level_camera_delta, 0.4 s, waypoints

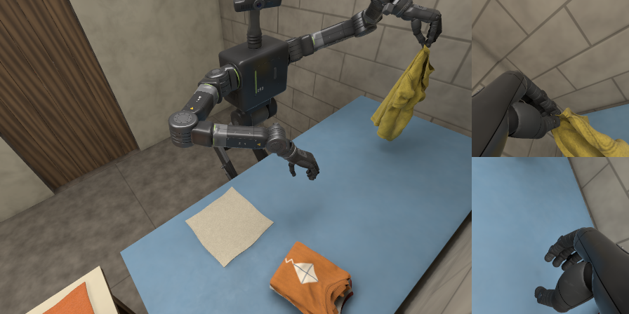R 182 740 665, -1 100 0, 100 0 5, 39, tips 15 20 124, 21 74 126, 4 74 125, -13 75 122, -27 76 109. L 631 388 916, 34 92 -20, -78 39 49, 0, tips 14 -41 125, 21 -51 126, 4 -50 125, -12 -47 122, -28 -48 109. Base. Camera 1712, -6 69 72, 100 9 0

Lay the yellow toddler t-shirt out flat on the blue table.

R500500500500500500500t500499500i500501500l500500500 L397486383498530499500t503479492i499512495m500505498r500500500l500500500 B500500500
